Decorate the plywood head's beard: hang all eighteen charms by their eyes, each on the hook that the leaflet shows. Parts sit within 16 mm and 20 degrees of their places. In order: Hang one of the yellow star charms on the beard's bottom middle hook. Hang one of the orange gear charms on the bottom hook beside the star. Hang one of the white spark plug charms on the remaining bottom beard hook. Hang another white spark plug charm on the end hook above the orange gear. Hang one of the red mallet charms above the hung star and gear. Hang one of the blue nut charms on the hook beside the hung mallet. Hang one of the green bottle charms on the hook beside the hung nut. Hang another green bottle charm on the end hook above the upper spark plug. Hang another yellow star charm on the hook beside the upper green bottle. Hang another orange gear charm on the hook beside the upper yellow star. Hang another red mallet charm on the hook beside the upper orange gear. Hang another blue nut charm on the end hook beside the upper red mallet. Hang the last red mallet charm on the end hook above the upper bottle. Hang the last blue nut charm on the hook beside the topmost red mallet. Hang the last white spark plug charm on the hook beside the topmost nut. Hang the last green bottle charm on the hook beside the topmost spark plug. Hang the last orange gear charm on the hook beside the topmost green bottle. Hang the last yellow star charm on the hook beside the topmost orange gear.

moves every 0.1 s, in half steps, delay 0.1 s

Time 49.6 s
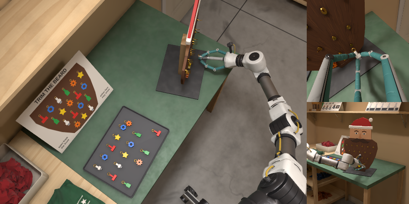C567 R550832448422551536561574528015t500486698i515508699m490506698e619777334

R483498502
R479500503
R477502502
R479502500
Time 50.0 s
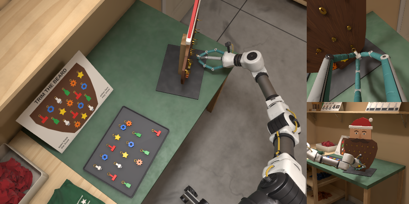C567 R547832449422551536561574528015t500487698i514508699m490506699e616777335

R480504499
R482502501
R484502501
R489500499
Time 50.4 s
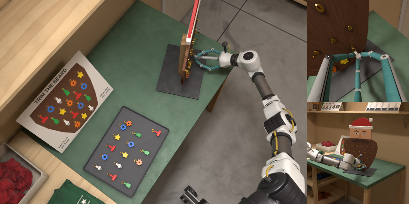C567 R543834450422551536561574528015t500487698i514508699m490506699e613777336

R492500497t500503499i491494497m504501499
Rt500501500i497498499m501500500
R497498494t500499500i501500500m499500500
Rt500498500i501500500m499501500
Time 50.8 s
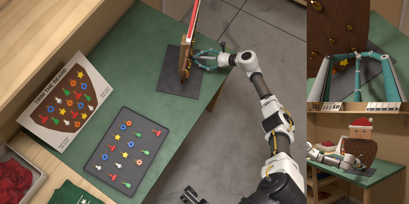C567 R542834450422551536561574528016t500486699i515509699m489506699e612777336

Rt500498500i501500500m498502500
Rt500497500i502501500m498502500
Rt500494500i505503500m494504500
Rt500494501m493504501
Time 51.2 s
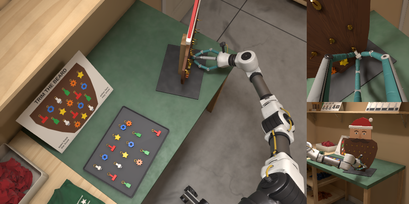C567 R542834450422551536561574528024t500482699i518511700m486508699e612777336

Ri502501500
Rt500498501m497502500
hold
Rt500499500m499501500
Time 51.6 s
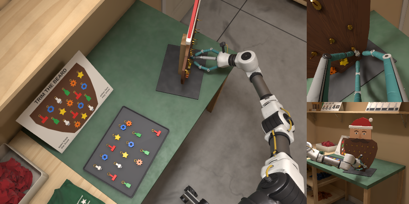C567 R542834450422551536561574528033t500477700i520512700m480511699e612777336

R505494493
R510490491
R519482488
R528478483
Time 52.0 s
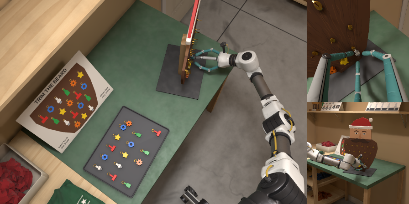C567 R544833449422551536561574528034t500477700i520512700m480512700e614777336

R532476473499498501500
R533476462494496500500
R530480443490492498500
R526486425485490495500
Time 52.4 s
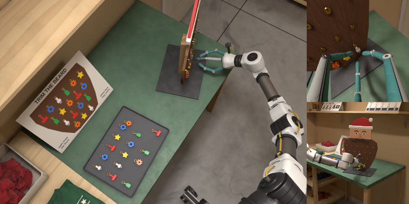C567 R549830444421552533561575527034t500477700i520512700m480512700e623776332

R517492403476486492500
R507496386471484489500e562474476
R496500377470484484500
R486502369471484483500
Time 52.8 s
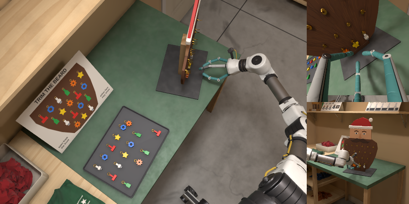C567 R551831423424562516564574520034t500477700i520512700m480512700e635771327

R478500369473484482500
R469500368474484480500
R461500371478484479500
R454500372483484478500
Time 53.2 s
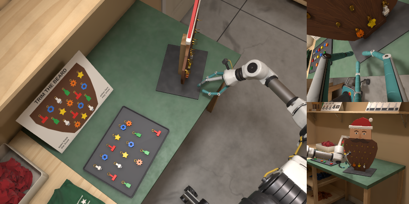C567 R547832402430571502570569516034t500477700i520512700m480512700e644763326

R448500374487486480500
R444500376491486481500
R439500377492486483500
R435498381492486485500
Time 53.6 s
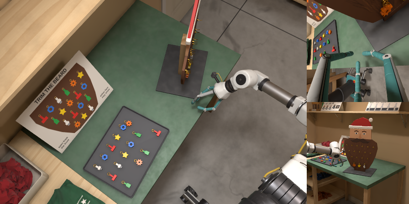C567 R538833381439579492577561518034t500477700i520512700m480512700e647755327

R429496383492488488500
R420496389493488490500
R413496395492490491500e457546512
R403494405492492491500e441560516
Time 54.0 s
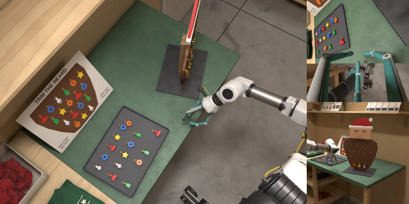C567 R526833361446583485580556520034t500477700i520512700m480512700e643758330

R394494413493494490500e423570519
R386492422495496488500
R380492428495496486500
R376490435496498484500
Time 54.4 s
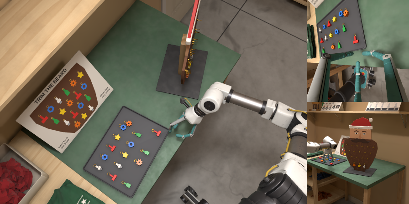C567 R508833347452585480583552521034t500477700i520512700m480512700e627770334

R374490436497500481500
R374490439500502479500
R373492437501504475500
R374494436503508470500
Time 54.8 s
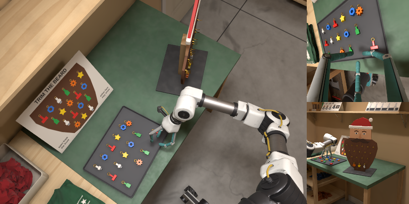C567 R486832336462590479589542519034t500477700i520512700m480512700e601779339

R376498432506510468500
R377502428510514466500e311508491
R379508423514516465500
R382514421516520464500
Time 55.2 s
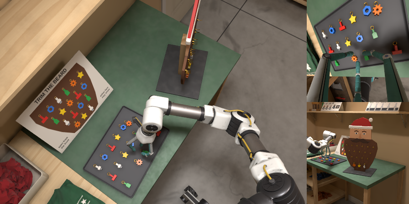C567 R464834323482597486597519513034t500477700i520512700m480512700e568781338

R393520424517522468500
R408522429517524474500
R431522442515520481500
R451518455513514488500e422478471
